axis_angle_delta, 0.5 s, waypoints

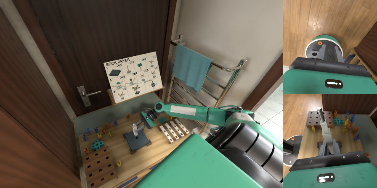R 488 -295 969, 21 78 -60, 97 -11 20, 19. L 4 401 704, 0 0 -100, 100 3 0, 30. Base. Head -38 42. Camera 117 -53 1658, 59 -46 -66, -61 -79 0

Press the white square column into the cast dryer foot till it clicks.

right position: 0.9 -1.6 0.9; rotation: 0.65 0.74 -0.20 14.6; gripper: 0.9
left position: 0.0 0.0 0.0
base: 0.0 0.0 0.0
head: 0.1 0.1
